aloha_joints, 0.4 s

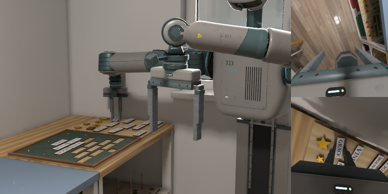R joints 78 75 114 72 -91 -77 2, -113 -868 24, -1 0 -100, -51 86 0, 29. L joints 103 18 -90 69 100 -98 53, 709 92 272, 0 0 -100, 0 -100 0, 128. Torso joints 673. Camera 1659 752 572, -77 -61 -18, -62 78 0
[1.790, 0.309, -1.563, 1.212, 1.742, -1.711, 0.917, 1.00, 1.366, 1.315, 1.990, 1.254, -1.586, -1.340, 0.030, 0.23, 0.673]

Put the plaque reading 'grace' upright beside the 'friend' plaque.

[1.790, 0.309, -1.563, 1.212, 1.742, -1.711, 0.917, 1.00, 1.366, 1.303, 1.955, 1.267, -1.573, -1.370, 0.020, 0.18, 0.673]
